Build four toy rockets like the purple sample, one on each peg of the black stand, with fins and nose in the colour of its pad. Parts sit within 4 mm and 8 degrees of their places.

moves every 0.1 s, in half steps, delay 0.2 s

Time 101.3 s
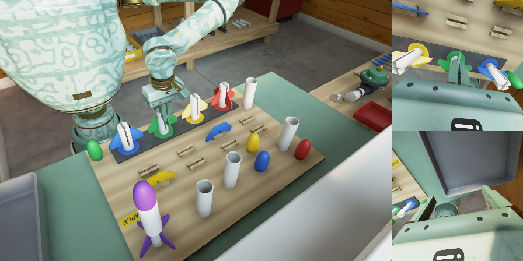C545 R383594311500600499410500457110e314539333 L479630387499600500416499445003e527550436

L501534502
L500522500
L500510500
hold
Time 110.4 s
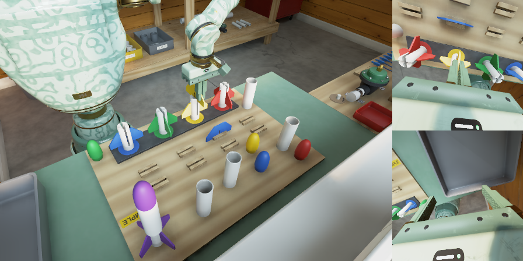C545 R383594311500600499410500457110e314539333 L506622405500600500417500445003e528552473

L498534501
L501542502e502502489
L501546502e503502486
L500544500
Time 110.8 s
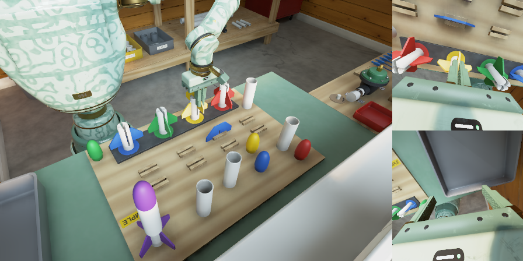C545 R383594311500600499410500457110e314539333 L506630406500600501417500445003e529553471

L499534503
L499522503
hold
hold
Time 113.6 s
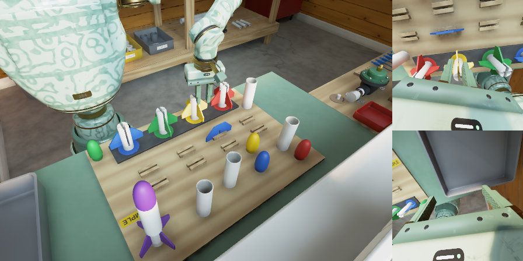C545 R383594311500600499410500457110e314539333 L509622400500600501401500488021e529551468

L514522474497566499500
L515524476500566500500
L517522475500566500500
L515522476498564501500
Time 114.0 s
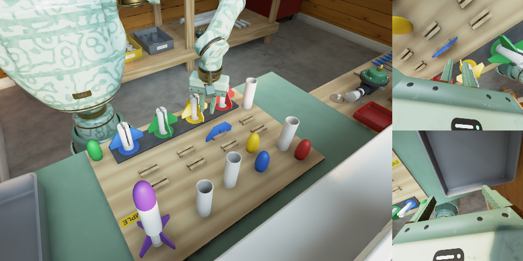C545 R383594311500600499410500457110e314539333 L513628393500600501410499543021e530551461

L514520477497560499500
L512518478499554498500
L509514485499542498500
L505508490500528500500
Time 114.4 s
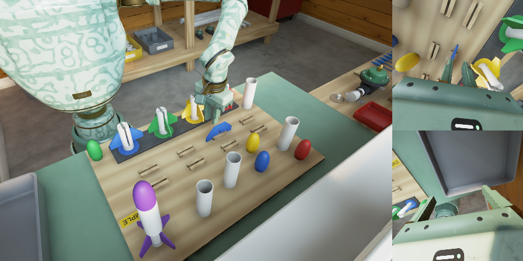C545 R383594311500600499410500457110e314539333 L516632389500600500434500575021e530554456

L502502496500514500500
L502500499
hold
hold
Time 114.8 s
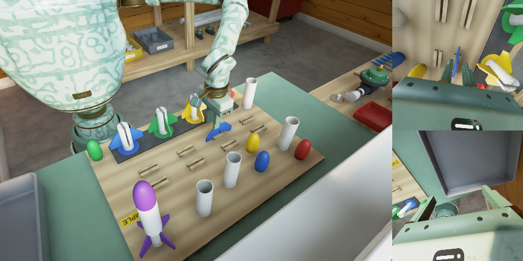C545 R383594311500600499410500457110e314539333 L517633387500600500444500583021e530554454

L498526501
L498550504
L499554503e500514488
L500544500e500510488
L500524500e499508491
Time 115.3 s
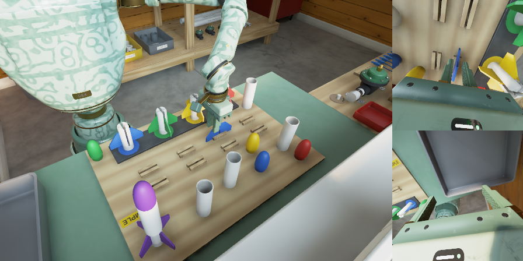C545 R383594311500600499410500457110e314539333 L516640387500600500444500583021e530557452

Le500502500
hold
hold
L500498500500500500479
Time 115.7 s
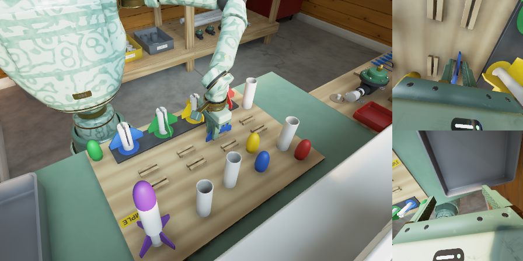C545 R383594311500600499410500457110e314539333 L516645387500600500444500583021e530558451

hold
hold
L498500501
L498498501
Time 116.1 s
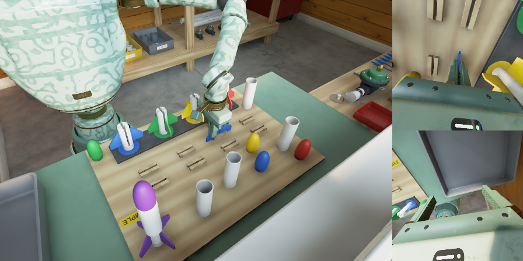C545 R383594311500600499410500457110e314539333 L516645387500600500444500583003e530558451

L498488501
L500478500
L500472500
L500472500
L500482500
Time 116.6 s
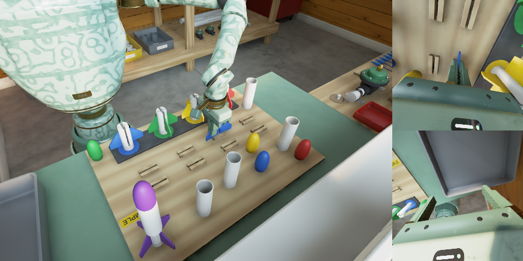C545 R383594311500600499410500457110e314539333 L516642387500600500444500583003e530557452

L498494501
hold
hold
L501478502
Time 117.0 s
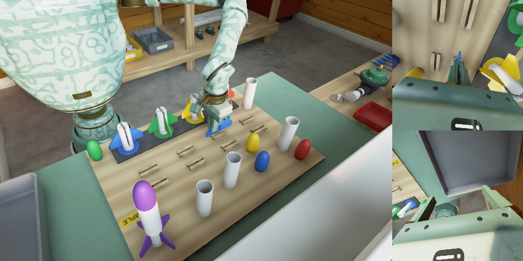C545 R383594311500600499410500457110e314539333 L516639387500600500444500583003e530556453

L500458500
L494440499500498500500
L489432498500494500500
L474438493500482500500
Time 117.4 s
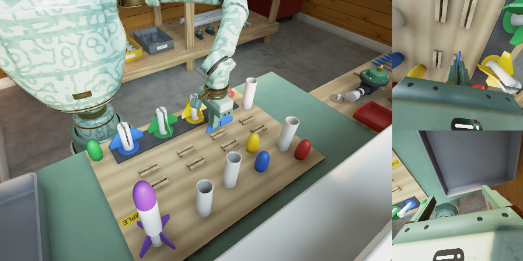C545 R383594311500600499410500457110e314539333 L516630387500600500443500582003e530553455

L456450488500470500500
L438454481501456502500e497468466
L425454477501446502500
L417456475500442500500
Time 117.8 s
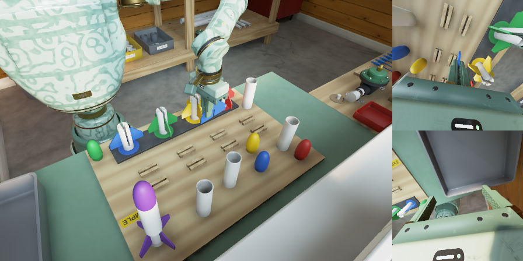C545 R383594311500600499410500457110e314539333 L507618385500600500426500568003e530548452

L414460475500442500500
L414462475501440502500
L414466475501440502500
L414476475498440501500
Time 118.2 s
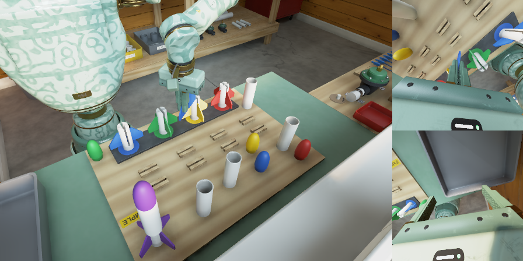C545 R383594311500600499410500457110e314539333 L488609379500600500404500529003e527539439

L414486475498440501500
L414498475500438500500
L417508475500440500500
L423512476498446501500
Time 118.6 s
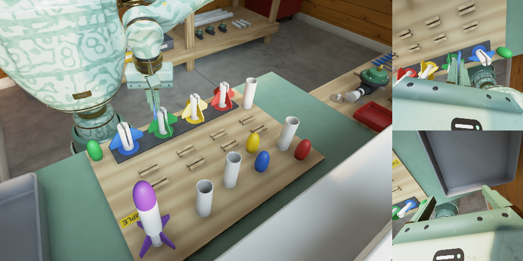C545 R383594311500600499410500457110e314539333 L469606374501600500401501484003e518530422

L432512480498452501500
L447510484498462501500
L463506491499474503500
L482502495499486503500
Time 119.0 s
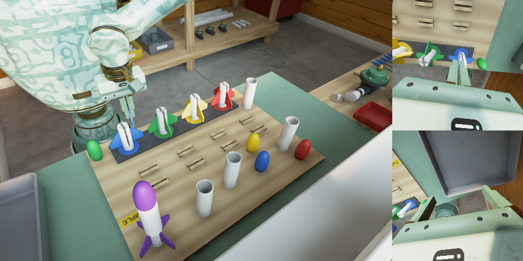C545 R383594311500600499410500457110e314539333 L454609370501600500414501450003e508526409

L494500499
hold
hold
L501520502
L500538504500498500500
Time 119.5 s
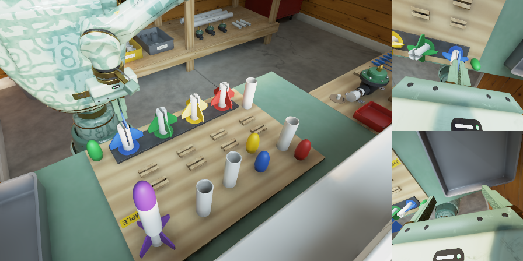C545 R383594311500600499410500457110e314539333 L452609369500600500417500444003e507526408

L499536503
L499528503
L499518503
L498514501
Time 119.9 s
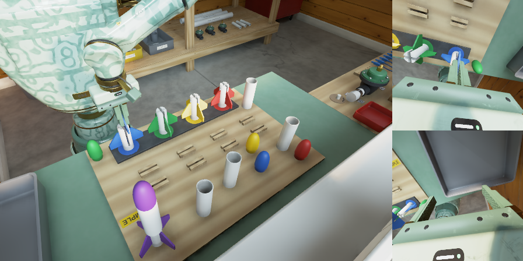C545 R383594311500600499410500457110e314539333 L452616369500600500417500444003e507531406

L500520500
L501528502
L499528503
L500526500
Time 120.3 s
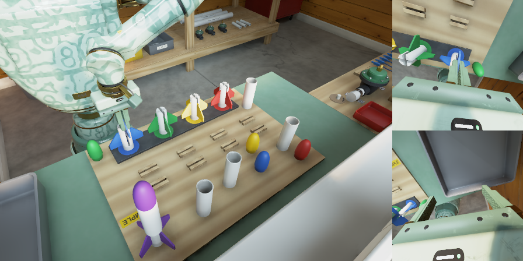C545 R383594311500600499410500457110e314539333 L452622370499600500417500444003e507534404

L498534501
L501542502
L501546502
L498544501
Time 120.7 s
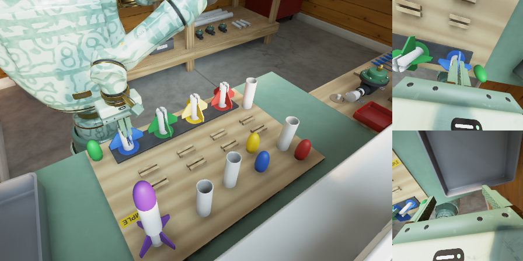C545 R383594311500600499410500457110e314539333 L452628370499600500417500444003e506539402

L498534501
L501522502
L501510502
hold
